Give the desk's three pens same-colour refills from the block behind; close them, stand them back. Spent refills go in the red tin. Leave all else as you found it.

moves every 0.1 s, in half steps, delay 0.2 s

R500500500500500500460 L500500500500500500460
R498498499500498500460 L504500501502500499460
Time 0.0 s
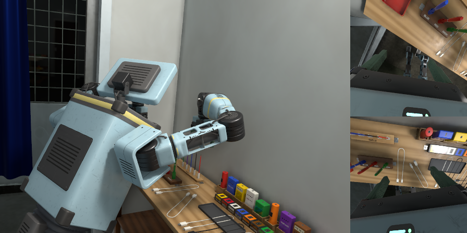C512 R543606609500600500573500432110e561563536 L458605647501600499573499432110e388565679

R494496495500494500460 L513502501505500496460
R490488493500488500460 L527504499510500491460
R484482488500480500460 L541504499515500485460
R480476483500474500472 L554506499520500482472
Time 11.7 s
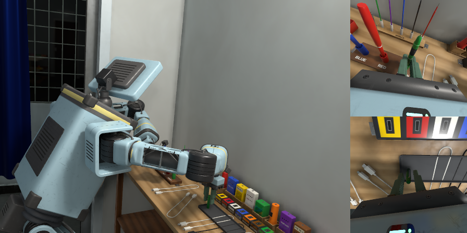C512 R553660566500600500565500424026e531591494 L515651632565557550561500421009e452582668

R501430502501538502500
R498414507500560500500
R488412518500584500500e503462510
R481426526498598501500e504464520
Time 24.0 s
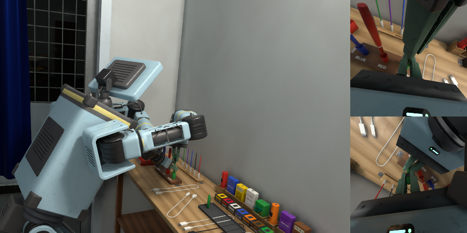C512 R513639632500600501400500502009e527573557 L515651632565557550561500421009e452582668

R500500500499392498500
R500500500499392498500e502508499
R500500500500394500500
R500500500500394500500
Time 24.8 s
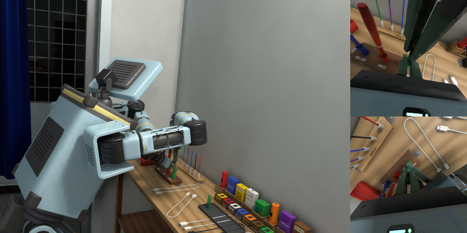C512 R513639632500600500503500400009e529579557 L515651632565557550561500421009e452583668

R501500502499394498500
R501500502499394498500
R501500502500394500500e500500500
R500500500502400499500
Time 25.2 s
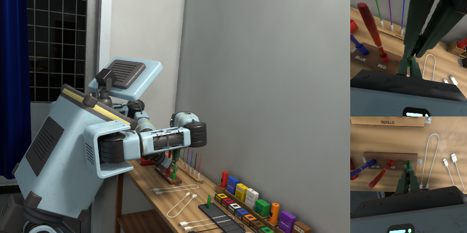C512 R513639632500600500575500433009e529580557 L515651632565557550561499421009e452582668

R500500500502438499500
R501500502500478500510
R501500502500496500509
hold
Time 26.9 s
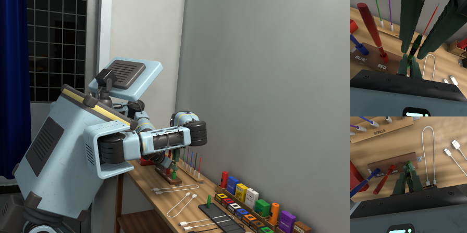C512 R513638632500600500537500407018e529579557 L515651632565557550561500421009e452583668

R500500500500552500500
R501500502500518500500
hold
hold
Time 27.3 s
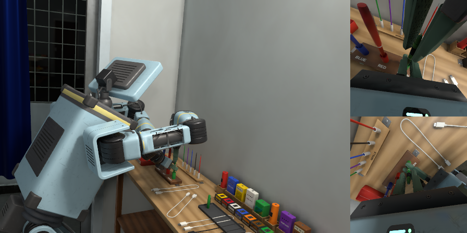C512 R513638632500600500481500402018e528577557 L515651632565557550561500421009e452583668

R500500500500498500482
hold
hold
hold
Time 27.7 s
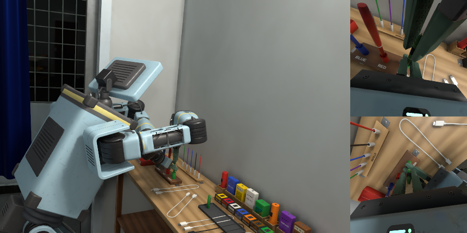C512 R513638632500600500480500402010e528577557 L515651632565557550561500421009e452583668

R500500500500494500500
R500500500500460500500
R500500500500424500500
R500498500500408500500
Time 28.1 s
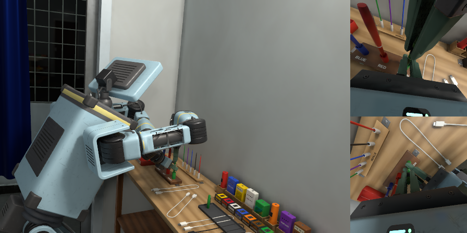C512 R513638632500600500482500402009e528577557 L515651632565557550561500421009e452583668

R500498500500406500500
R500498500500406500500
R500498500500406500500e499502504
R500496500500404500500
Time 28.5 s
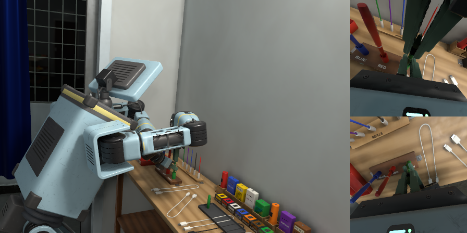C512 R513638632500600500544500410009e529579557 L515651632565557550561500421009e452583668

R500496500499404498500
R500496500499406498500
R500496500500412500500
R500500500500446500500
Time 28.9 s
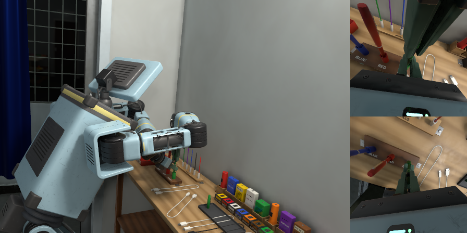C512 R513638632500600500593500462009e529581557 L515651632565557550561500421009e452583668

R500502500500480500500
hold
hold
R501488502
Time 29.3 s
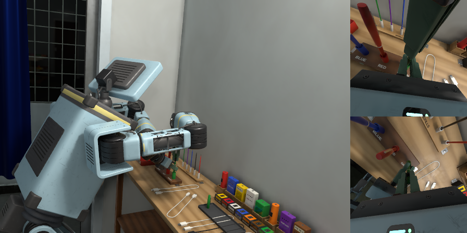C512 R513638632500600500600500503009e529582556 L515651632565557550561500421009e452583668

R501472502
R500450500e496466499
R501436496
R503438480498504501500
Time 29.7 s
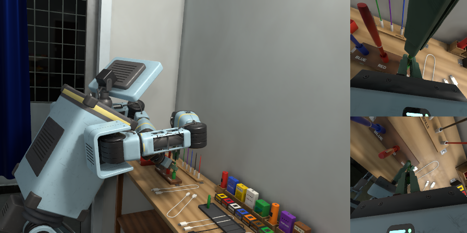C512 R513635632500600500600500504009e529581557 L515651632565557550561500421009e452583668

R507454459498508501500 L501502502502500501513
R515474429500512500500
R518490405500516500500
R520498394498518501500
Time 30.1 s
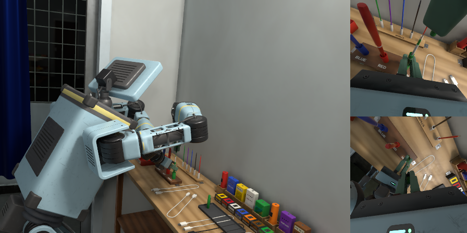C512 R514622627500600500600500501009e529573552 L515651632565557550561500421013e452583668

R518498395498518501500e516500397 L499496498
R518498395498518501500e509502395 L500486500
R518498397500518500500e503506393 L500472500
R518500403500518500500e496508399 L500454500
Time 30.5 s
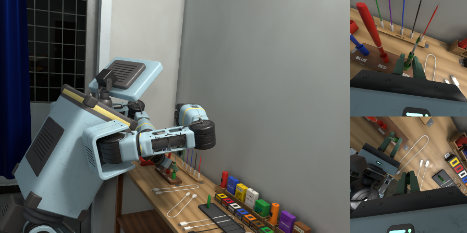C512 R518621605500600500599500488009e534573531 L515651632565557550561501421022e452582667

R516498412498514501500e491508411 L500442500
R511498437498510501500e491506438 L500448500
R506500463498506501500e493504462 L500464500
R504502484 L501484502
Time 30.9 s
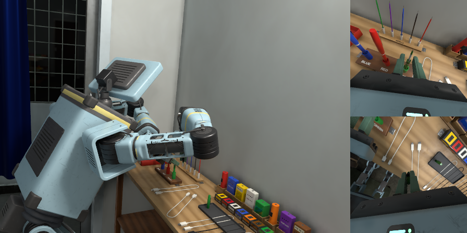C512 R522621584500600500597500476009e534575509 L515642632565557550561501420022e450577669

R503500495
L500500500
hold
L499500498498500501478
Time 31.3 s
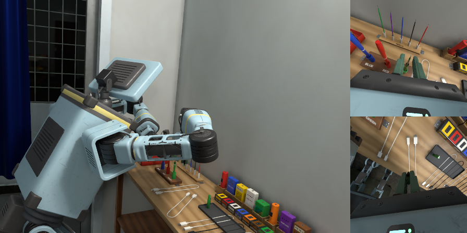C512 R523621579500600499596500473009e533575504 L515637632565557550561501420022e449574669

hold
hold
hold
hold
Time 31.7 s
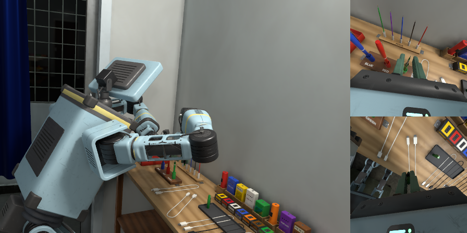C512 R523620579500600500596500473009e533575503 L515637632565558550561500421022e449574669

hold
hold
hold
hold
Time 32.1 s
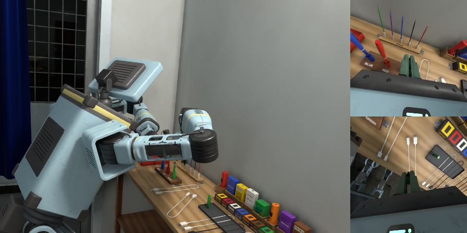C512 R523621579500600500596500473009e533575503 L515637632565558550561500420003e449574669

hold
L499488502
L499472502
L500448500e488466503
L500428500e484454503
L498418501e482452501
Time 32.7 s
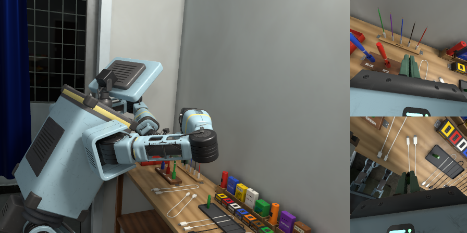C512 R523621579500600500596500473009e533575504 L515634632565558549561500420003e448572670

L498420501e480458504
L496434499494500508500e479466508
L491452498488502516500e479474512
L487472498484504523500e480488518
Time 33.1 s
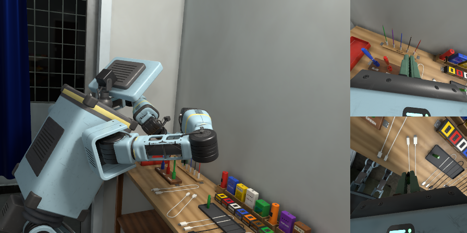C512 R523621579500600500596500473009e533575504 L514617632565558550561500420003e444563671

L485486500479504529500e481494520
L484496509480504531500e482502524
L481498522482502532500e482508526
L480506539485502534500e479510529
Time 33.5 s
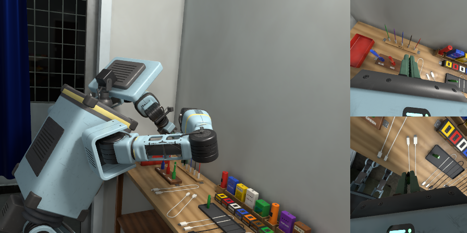C512 R523621579500600500596500473009e533575503 L512610632555573541559501419003e440559674

L478510554487500533500
L478514567489500534500
L477516573490500536500
L476516576492500536500
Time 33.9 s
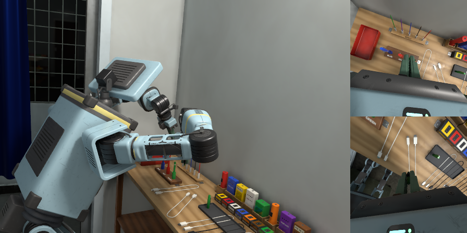C512 R523621579500600500596500473009e533575503 L508611640535589530557506418003e435561681

L476516576492498536500
L476514576492498536500
L476516576491500534500e495514510
L475524580491500534500e500514506
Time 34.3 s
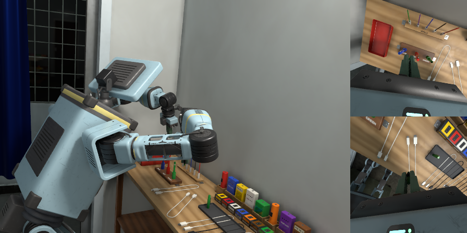C512 R523620579500600500596500473009e533575503 L503614657510597523554515417003e432566686

L472534583491498534500e501512504
L473548581494498529500e501514504
L474562576495496524500e502524506
L474570570495496520500e501538510
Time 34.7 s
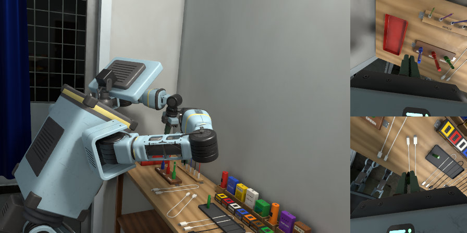C512 R523620579500600500596500473009e533575503 L497619674484597516549522416003e432569687

L475574565496496516500
L478572560496496514500
L482564553496496514500
L486546539498498509500
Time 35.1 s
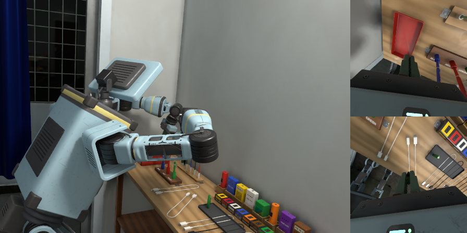C512 R523620579500600500596500473009e533575503 L492634690468594512548527416003e432577690

L492528523499500504500
L497512511501500502500
hold
hold
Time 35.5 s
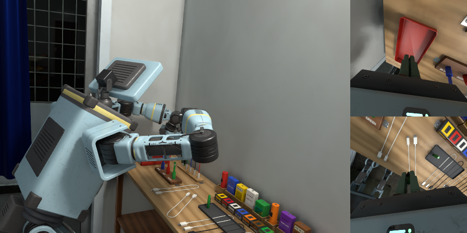C512 R523621579500600500596500473009e533575504 L489645699461592509547528417003e433584690

hold
hold
L499510498499498502500
L499524498497498505500
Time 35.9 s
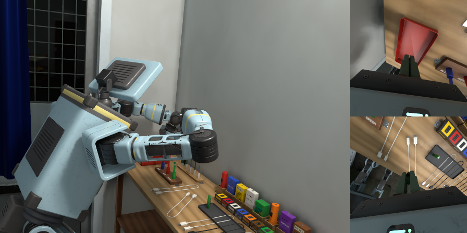C512 R523621579500600500596500473009e533575504 L489645700461592509547528417003e434584690

L500544500497498511500
L498558501496496516500
L498560499498496513500
L500552500498498507500
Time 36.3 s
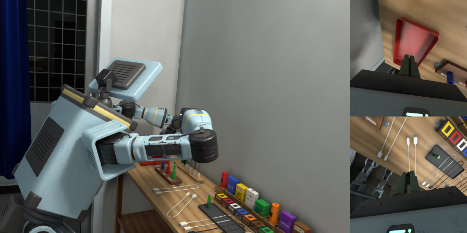C512 R523620579500600500596500473009e533575504 L489652699455589506547530417003e436588687

L500540500e516518483
L500528500501500502500e509514487
L500514500e502506493
L499506498500500500515e500502500
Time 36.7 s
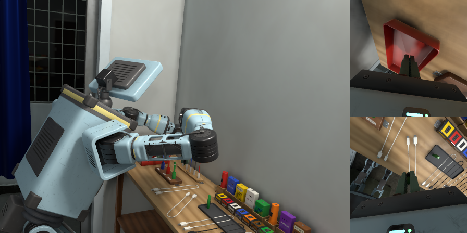C512 R523620579500600500596500473009e533575504 L488662699451587504547531417003e442596682

hold
hold
hold
hold
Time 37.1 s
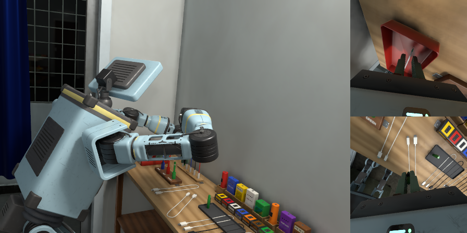C512 R523620579500600500596500473009e533575503 L488664699450587505547531417018e442597681

hold
L501488502499500498500
L501472502501500496500
L502446499502502493500
L504424499503504489504
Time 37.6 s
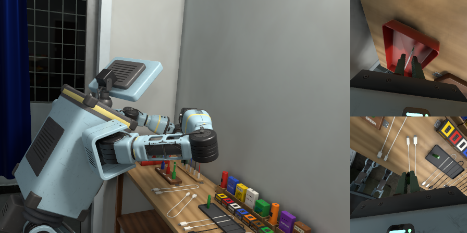C512 R523621579500600500596500473009e533575503 L489662699451587505547531417018e442597682

L513410494500502479500
L525408486499502473500e467436524
L536418481497502470500
L543430475496502466500
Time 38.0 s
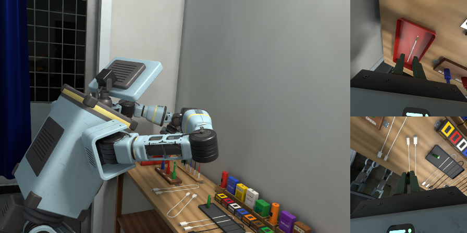C512 R523621579500600500596500473009e533575503 L491645698463593506549526417022e435586688

L549442474496500464500
L550450473496500464500
L556460469500500465500
L560470468507498465500
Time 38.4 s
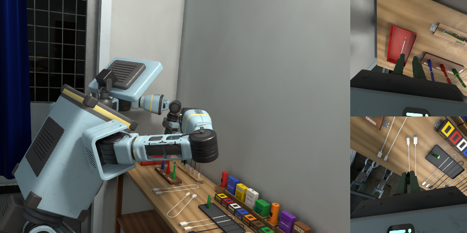C512 R523620579500600500596500473009e533575503 L500630693488599504553510416022e430577691

L561486468511496468500e505488494
L563498467516496468500e509486489
L561506468519496472500e515492485
L552514472516496477500
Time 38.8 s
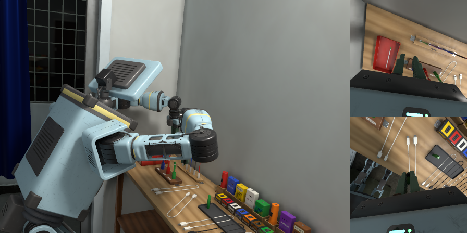C512 R523620579500600500596500473009e533575503 L513624686513599510556501417022e429574691

L535518486510498485500
L517526495
L506516500501500498500
hold
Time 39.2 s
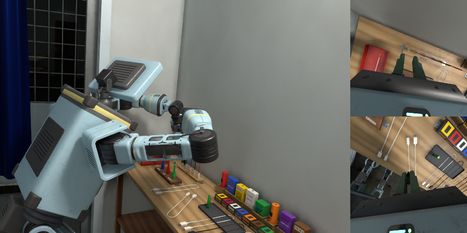C512 R523620579500600500596500473009e533575504 L523628681527594520558501418022e432574688

hold
L500500500
hold
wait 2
L505512503
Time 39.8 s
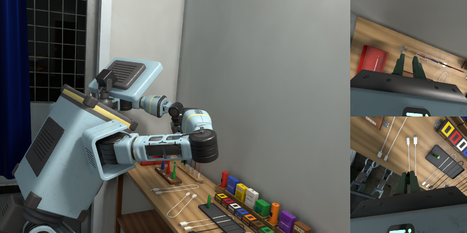C512 R523621579500600500596500473009e533575504 L524629681528594520558501418022e433575688

L510524505
L515538508498500501500
L517542510
L515538508
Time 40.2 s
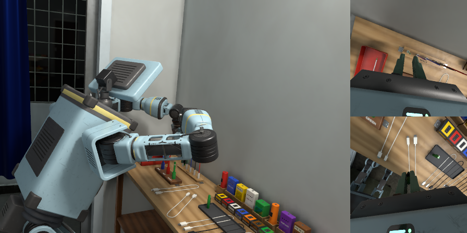C512 R523621579500600500596500473009e533575504 L525633682528594520558500418022e434576688

L512528505
L507516502
hold
hold
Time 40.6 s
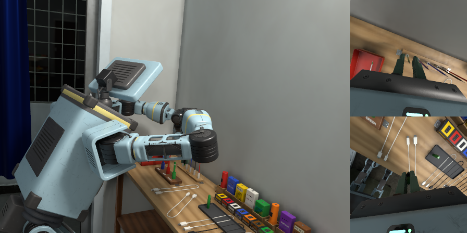C512 R523621579500600500596500473009e533575504 L528640683527594519558500418022e437582686

L500500500499500498478
hold
hold
hold
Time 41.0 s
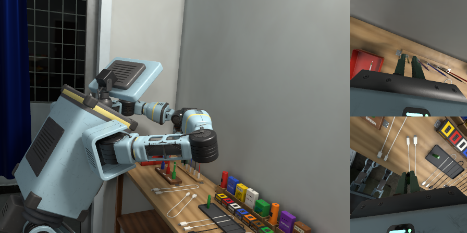C512 R523621579500600500596500473009e533575504 L528640683528594519558499418011e437582686

hold
hold
L500486500
L500470500
L498448499e499466496
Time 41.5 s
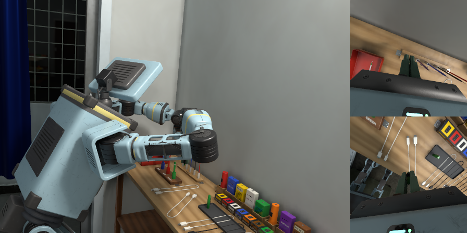C512 R523621579500600500596500473009e533575504 L528640683528594519558499418003e437582687

L495430497
L480418489
L464418477501502502500
L463424457
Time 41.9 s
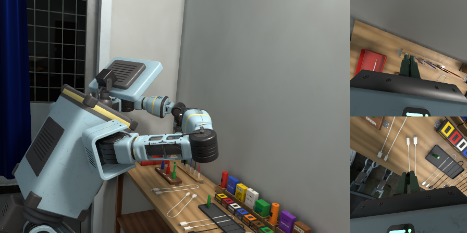C512 R523620579500600500596500473009e533575504 L527627682528594519558499418003e436576686

L469438434498504501500e488456495
L486462415
L503484401500502500500
L511498395
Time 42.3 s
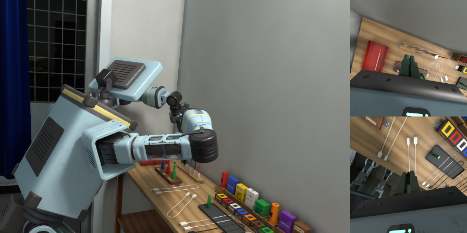C512 R523621579500600500596500473009e533575503 L520612671529594519556499417003e431566687

L511500395500502500500
L505498394500504500500e535486455
L498498399e529484456
L475502420e512484476
